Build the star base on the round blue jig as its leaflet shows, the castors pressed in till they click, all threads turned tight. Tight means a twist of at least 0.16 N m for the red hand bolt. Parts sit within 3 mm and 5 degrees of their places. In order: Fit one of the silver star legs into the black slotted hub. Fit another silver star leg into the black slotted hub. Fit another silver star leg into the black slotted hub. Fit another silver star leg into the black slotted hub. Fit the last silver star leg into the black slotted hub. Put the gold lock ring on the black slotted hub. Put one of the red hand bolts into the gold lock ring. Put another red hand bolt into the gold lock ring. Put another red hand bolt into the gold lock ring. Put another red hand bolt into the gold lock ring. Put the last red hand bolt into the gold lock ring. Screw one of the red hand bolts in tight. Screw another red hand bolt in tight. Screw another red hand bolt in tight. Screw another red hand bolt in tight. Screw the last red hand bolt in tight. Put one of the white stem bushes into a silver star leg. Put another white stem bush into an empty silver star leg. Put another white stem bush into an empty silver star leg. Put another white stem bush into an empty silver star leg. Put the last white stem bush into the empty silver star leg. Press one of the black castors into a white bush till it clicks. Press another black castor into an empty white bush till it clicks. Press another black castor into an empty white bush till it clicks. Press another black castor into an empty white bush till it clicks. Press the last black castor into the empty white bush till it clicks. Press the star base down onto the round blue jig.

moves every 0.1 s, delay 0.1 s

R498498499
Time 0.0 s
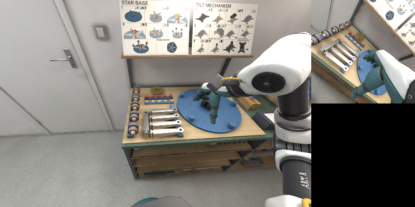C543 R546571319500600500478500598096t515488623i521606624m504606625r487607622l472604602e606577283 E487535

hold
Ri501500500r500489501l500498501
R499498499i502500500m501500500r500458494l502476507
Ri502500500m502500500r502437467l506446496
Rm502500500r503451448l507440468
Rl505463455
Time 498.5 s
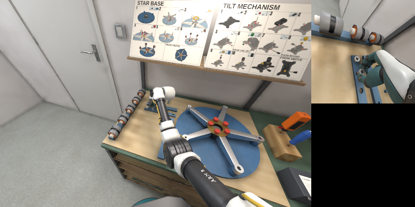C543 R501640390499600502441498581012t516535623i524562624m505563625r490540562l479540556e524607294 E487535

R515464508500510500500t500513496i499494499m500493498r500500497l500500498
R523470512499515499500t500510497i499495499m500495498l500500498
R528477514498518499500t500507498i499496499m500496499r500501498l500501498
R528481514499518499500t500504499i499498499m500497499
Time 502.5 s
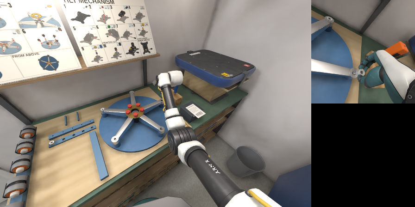C543 R518620399500600500475500597014t515533624i524562625m506563625r490543556l478541551e528598302 E487535

Rt500503499i499499499m500498499r500499502l501500502
Rm500499500r500499503l501499503
Rt501502500r500499503l501499503
Rt501505499i500498500m500497499
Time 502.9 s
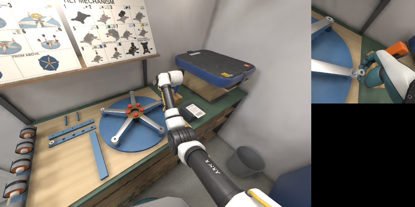C543 R518620399500600500475500597016t514532624i524562625m506563625r490542558l479541553e528598302 E487535

Rt501508498i500497499m500495498r500501500l500501500
R497500499m500496498r500501498l500501498
R495503499t500505499i499498500m500497499
R494504498t500504499m500498499l500499500
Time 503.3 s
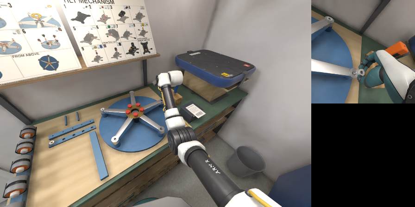C543 R517620400500600500475500597015t515532624i524562625m506563625r490542559l478541554e528598302 E487535

R494504498r500499501
R496503498t500504499
R498502499t500503499i500499499r500499502l501500501
R499502499m500499500r500500502l501500502
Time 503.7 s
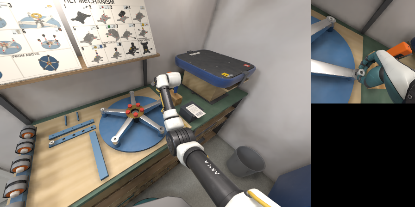C543 R515622399500600500475500597016t515532624i523562626m506563625r490541559l478540554e527599301 E487535

R499501499t500502500i500499500r500500502
R499502498t500504499i500498500m500498500r500500502l500500502
R499502498t501508498i500497499m499496498r500500499l500500499
Rt501506498
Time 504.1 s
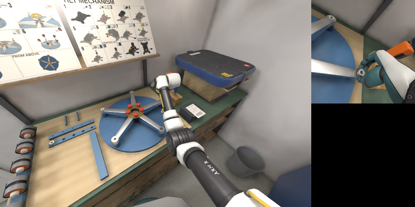C543 R515624399500600500475500597016t515532625i524562625m507563625r490541562l479540556e527599301 E487535

R500499499t500504499i500498499m500498499
Rt500503499
Rt500507498i499497499m500497499
Rt501509498m500496499r499501498l500501499
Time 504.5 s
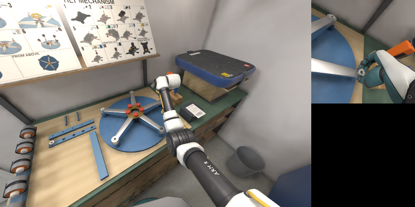C543 R515625399500600500475500597015t515532624i524562625m506563625r490541560l479540554e527599300 E487535

R499499499l500501498
R499502499i499496499m500495498r500501497
R499504498l500501498
R499505498t500506499i499497500m500497499
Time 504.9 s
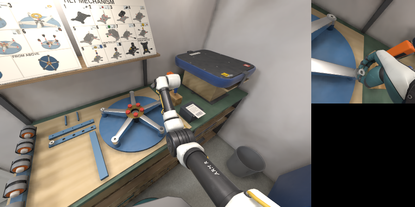C543 R515625400500600500475500597015t515533624i524562625m506563625r490542558l478541553e527599300 E487535

R499503499t500503499i500499500m500499500l501500500
Rt500501500i500500499m500500501r500500501l500499501
Rt500498500i500503500m500502500
Rt500496500i500505500m500504500
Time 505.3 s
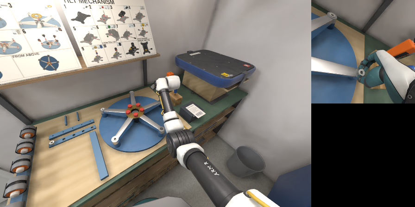C543 R515627400500600500475500597016t515532625i524562625m506563625r490542557l478541552e527600300 E487535

Rt500493499i500506500m500507500r500499502l500500502
Ri500506500m500507500r499500503l501498503
Rt500497500m500506501r500500504l501498503
Ri500500501m500505501r500500504l501499503
